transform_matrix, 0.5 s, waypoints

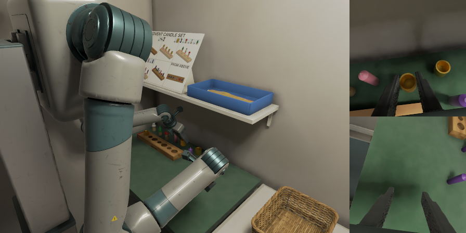R 336 -213 97, 18 47 -86, 98 1 20, 59. L 626 125 70, 57 0 -82, 1 -100 0, 34. Base. Camera -149 -649 705, 61 68 -41, 74 -67 0
right matrix: -0.101 0.979 0.178 0.336 0.883 0.006 0.469 -0.213 0.458 0.205 -0.865 0.097; gripper: 0.059
left matrix: 0.818 0.012 0.575 0.626 0.012 -1.000 0.005 0.125 0.575 0.003 -0.818 0.070; gripper: 0.034
base: 0.000 0.000 0.000

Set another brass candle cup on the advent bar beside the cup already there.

right matrix: -0.101 0.979 0.179 0.336 0.883 0.006 0.469 -0.213 0.458 0.205 -0.865 0.097
left matrix: 0.805 0.185 0.564 0.562 0.155 -0.983 0.102 0.215 0.573 0.005 -0.820 0.088; gripper: 0.024
